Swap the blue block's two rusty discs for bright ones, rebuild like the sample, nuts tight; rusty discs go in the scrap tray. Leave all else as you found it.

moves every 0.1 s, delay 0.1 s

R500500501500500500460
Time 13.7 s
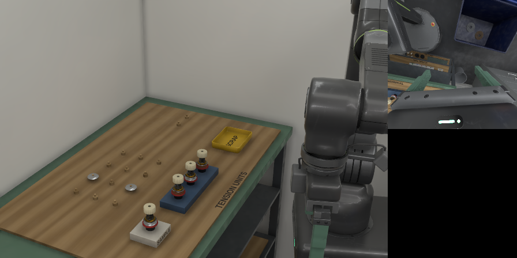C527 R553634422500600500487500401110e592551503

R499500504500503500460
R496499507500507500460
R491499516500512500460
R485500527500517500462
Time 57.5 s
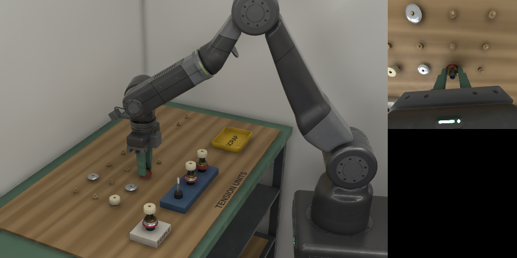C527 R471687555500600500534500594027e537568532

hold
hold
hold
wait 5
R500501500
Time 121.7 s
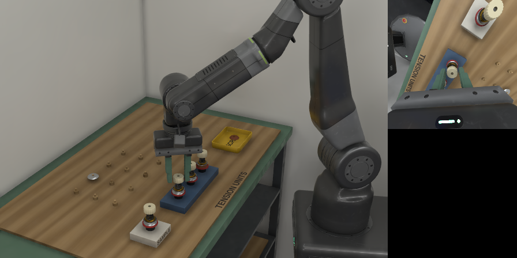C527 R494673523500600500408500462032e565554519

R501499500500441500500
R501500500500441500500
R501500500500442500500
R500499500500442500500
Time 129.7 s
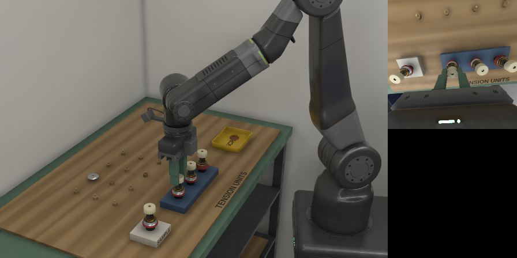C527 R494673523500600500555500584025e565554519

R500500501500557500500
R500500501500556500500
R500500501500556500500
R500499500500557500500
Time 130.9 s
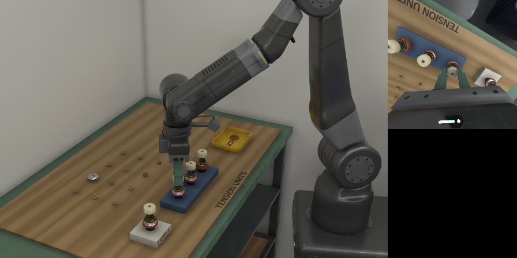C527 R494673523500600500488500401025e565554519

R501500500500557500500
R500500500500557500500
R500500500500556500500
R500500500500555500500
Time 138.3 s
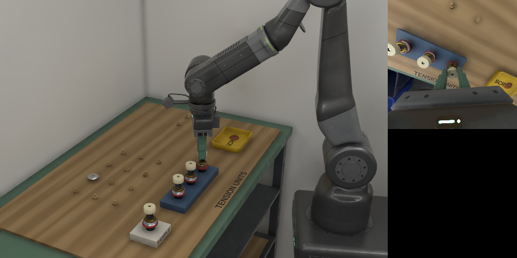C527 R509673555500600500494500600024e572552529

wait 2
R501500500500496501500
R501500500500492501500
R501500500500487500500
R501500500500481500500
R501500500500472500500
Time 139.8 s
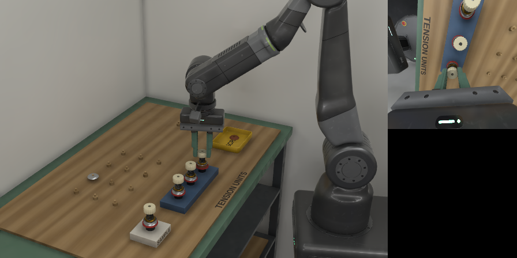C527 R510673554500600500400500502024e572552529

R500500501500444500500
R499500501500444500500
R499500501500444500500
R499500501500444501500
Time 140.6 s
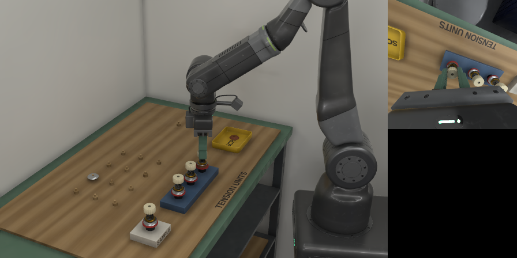C527 R510673555500600500509500400024e573552529

R499500500499445500500
R499500499499445500500
R499500499500444501500
R499500499500444501500
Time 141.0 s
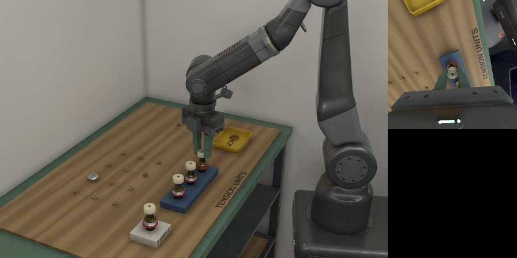C527 R510673555500600500586500450024e573552529

R499500499499444500500
R500500499499444500500
R500500499500445500500
R500500499500445501500
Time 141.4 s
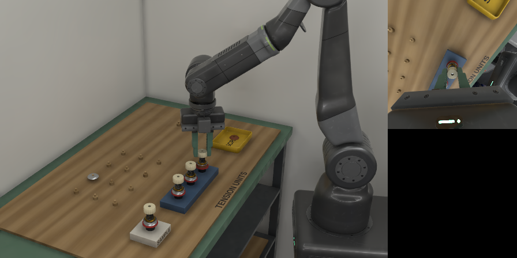C527 R509673555500600500598500522024e572552529

R500500499500445501500
R501500499500452500500
R501500499500462500500
R501500499500478500500
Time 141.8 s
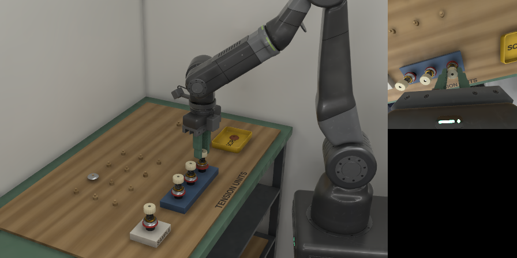C527 R509673555500600500553500585024e573552529

hold
R501500499500499500500
hold
R501500499500502500510
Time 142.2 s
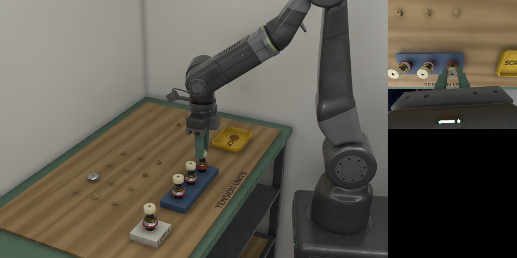C527 R509673555500600500535500594024e573552529

R501500499500512500508
R501500499500524500500
R501500499500540500500
R500500500500553500500
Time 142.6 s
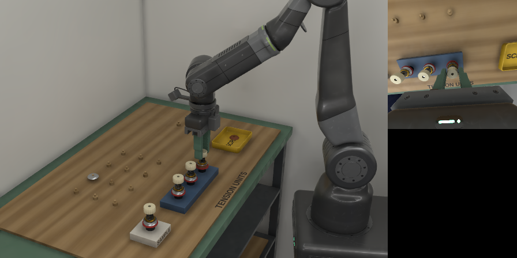C527 R509673555500600500551500586034e573552529

R500499500500558500500
R500499500500558500500
R501500500500558500500
R501500500500559500500
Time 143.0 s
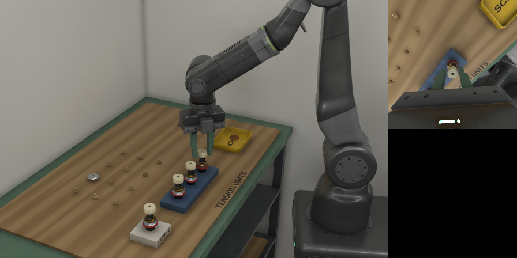C527 R509673555500600500598500520032e573552529

R501500500500559500500
R500499500500559500500
R500499500500559500500
R500500500500559500500
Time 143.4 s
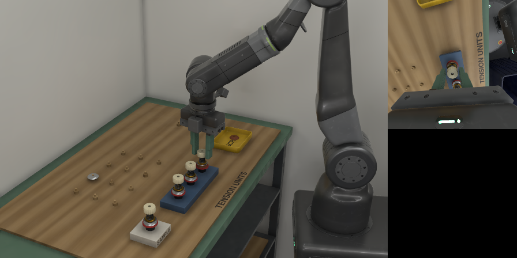C527 R509673555500600500577500436032e573552529

R501500500500559500500
R501500500500559500500
R501499500500559500500
R500499499500559500500
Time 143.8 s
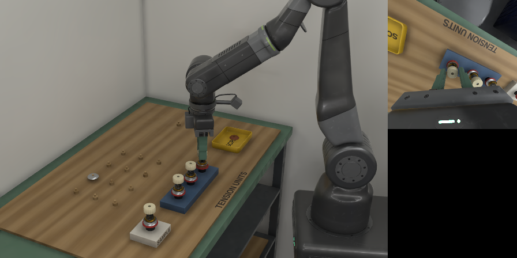C527 R509673555500600500486500401032e573552529

R500500499500559500500
R501500500500559500500
R501500500500559500500
R501499500500558500500
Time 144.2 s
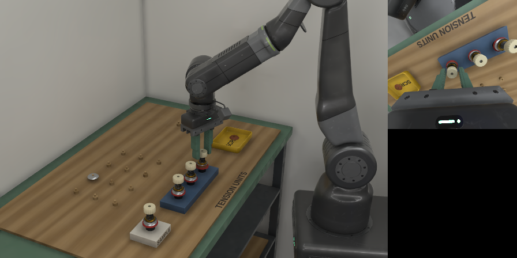C527 R509673555500600500414500449032e573552529

R500500500500558500500
R500500500500559500500
R500500500500559500500
R501499500500558500500
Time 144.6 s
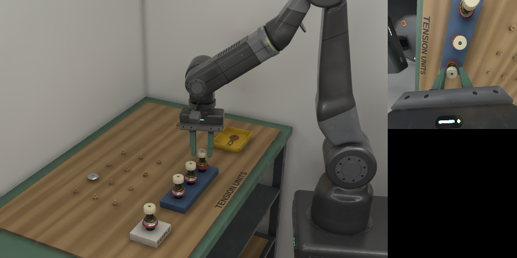C527 R509673555500600500403500524032e572552529

R501499500500551500500
R501500499500539500481
R501500499500512500500
R501500500500484501500
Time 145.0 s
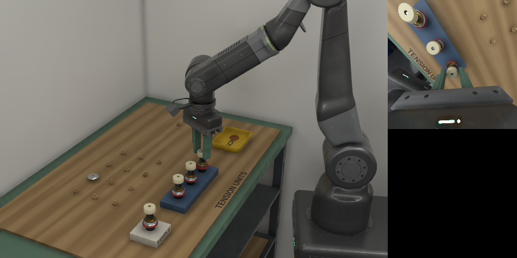C527 R509673555500600500446500584032e572552529

R500499500500462501500
R500499500500448500500
R500499500500442500500
R500499500500441500500
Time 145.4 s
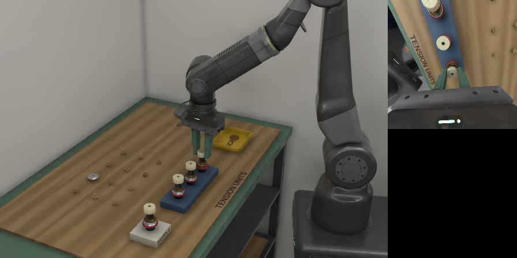C527 R509673555500600500408500538025e573552529

R500499500500441500500
R500499500500441500500
R500499500500441501500
R500499500500441501500
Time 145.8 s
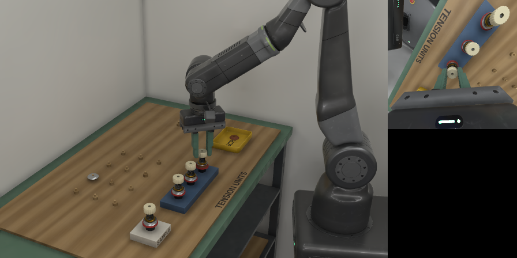C527 R510673555500600500412500452025e573552529

R500499500500441500500
R500499500500441500500
R500499500500441501500
R500499500499441501500
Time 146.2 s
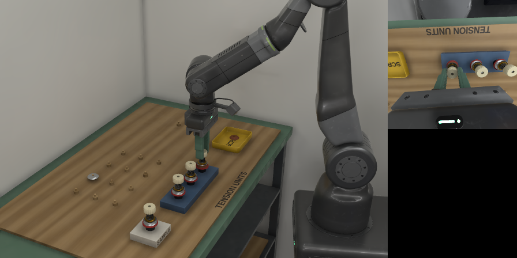C527 R510673555500600500483500401025e573552529

R500499500499441500500
R500499500500441500500
R500499500500441500500
R500499500500441500500
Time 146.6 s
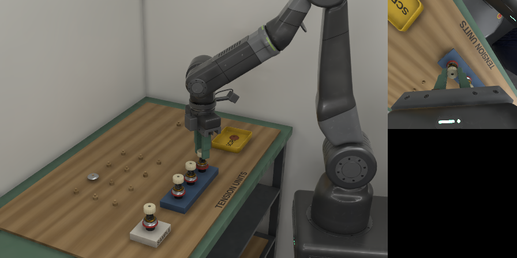C527 R510673555500600500558500418025e573552529

R500499500500441500500
R500499500500441500500
R500499500500442500500
R500499500499442500500
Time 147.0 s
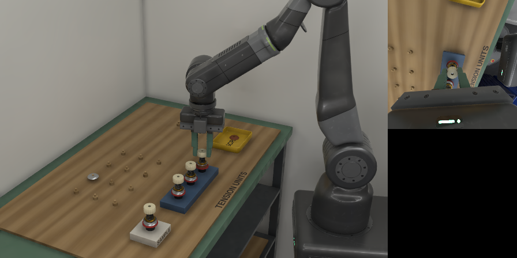C527 R510673555500600500600500505025e573552529

R500499500499441500500
R500499500500442500500
R500499500500449501500
R500499500500459501500
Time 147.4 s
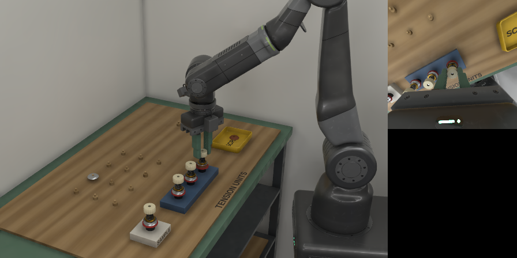C527 R509673555500600500561500579025e573552529

R500499500500476500500
hold
hold
hold
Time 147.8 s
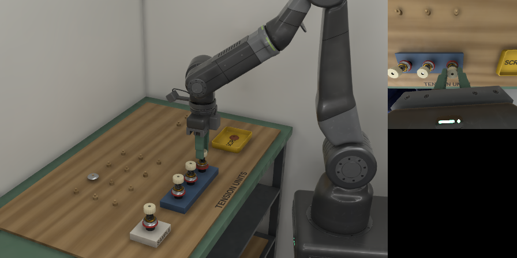C527 R509673555500600500535500594025e573552529

R500499500500512500510
R500499500500525500507
R500499500500540500500
R500499500500553500500
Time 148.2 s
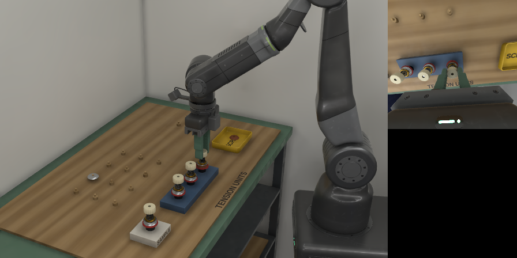C527 R509673555500600500557500582034e573552529

R501500499500558500500
R501500499500559500500
R501500500500559500500
R501500500500559500500
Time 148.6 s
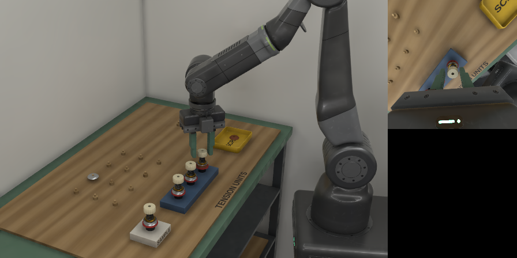C527 R509673555500600500600500508033e573552529

R501500500500559500500
R500499500500559500500
R500499500500559500500
R501500500500558500500
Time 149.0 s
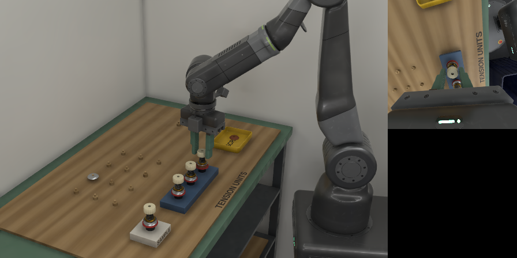C527 R509673555500600500576500435032e573552529

R501500500500558499500
R500499500500559499500
R500500500500559500500
R501500499500559500500
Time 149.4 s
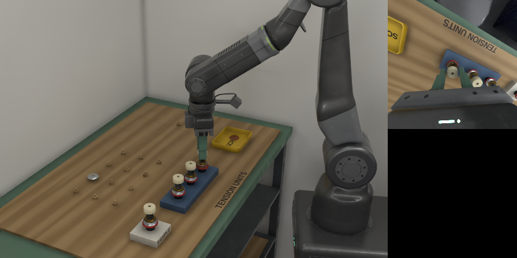C527 R509673555500600500487500401032e573552529

R501500499500559500500
R501499500500559500500
R501499500500559500500
R500500500500559500500
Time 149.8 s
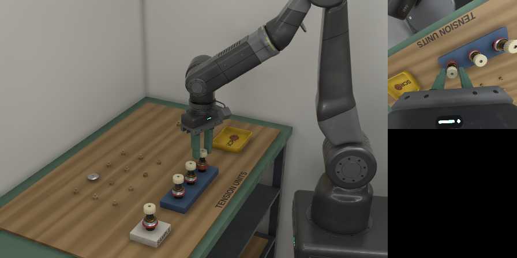C527 R509673555500600500421500439032e573552529

R500500500500559500500
R500500500500559500500
R501499500500558500500
R501499500500557500500
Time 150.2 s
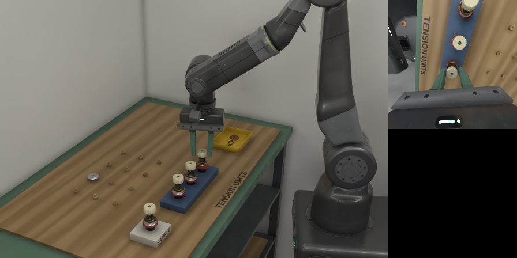C527 R509673555500600500406500535032e573552529

R501500500500551500500
R500500499500539500481
R500500499500512500500
R501499500500484500500
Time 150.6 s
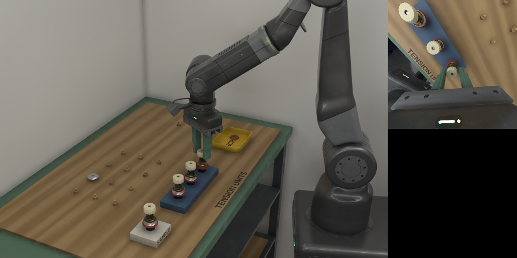C527 R509673555500600500445500584032e573552529

R501499500500462500500
R501499501500448500500
R501499501500442500500
R500499501500441500500
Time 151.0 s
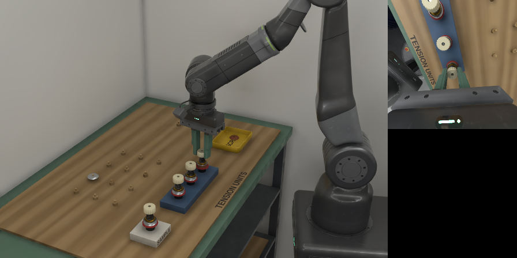C527 R509673554500600500413500549024e573552529

R500499501500441500500
R500499501500440500500
R500499501500440500500
R500499501500441500500
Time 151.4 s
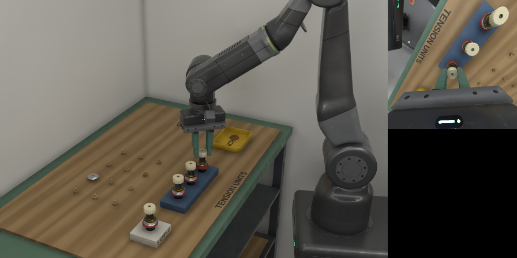C527 R510673554500600500407500462024e573552529

R499499501500441500500
R499499501500441501500
R499499500500441501500
R499499500500441501500
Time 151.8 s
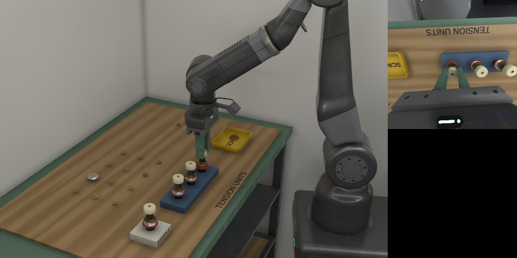C527 R510673555500600500472500404024e573552529

R499499500500441501500
R499499500500441500500
R499499499499440500500
R499499499499440500500
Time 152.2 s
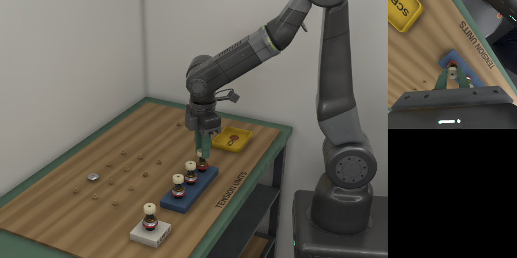C527 R510673555500600501557500418024e573552529

R499499499499441500500
R499499499499441500500
R500499499499441500500
R500499499499441500500
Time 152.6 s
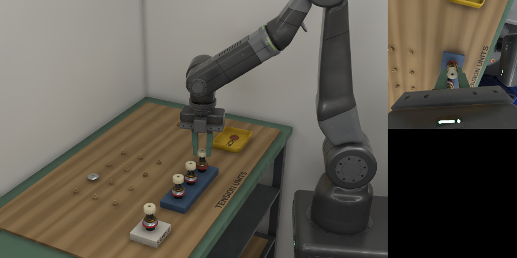C527 R509673555500600501600500505024e573552529

R500499499499441500500
R500499499499442500500
R501499499500449500500
R501499499500460500500
